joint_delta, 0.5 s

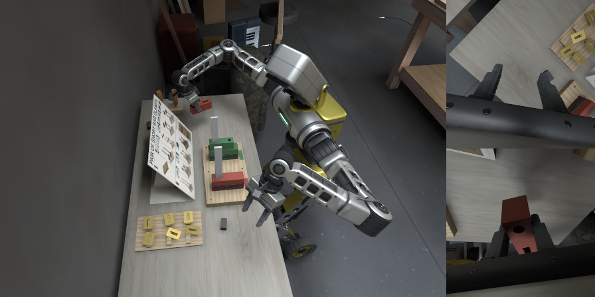R joints 117 61 -119 93 -73 103 15, 391 -374 134, -33 -8 -94, 23 -97 0, 34. L joints 147 78 -118 123 -88 96 61, 386 357 266, 40 14 -91, 34 -94 0, 57. Torso joints 302. Base. Camera 615 790 1102, -20 -65 -74, -95 30 -1

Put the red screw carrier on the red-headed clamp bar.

R649404506555548589271466 L501501500500501501500500 B500500500
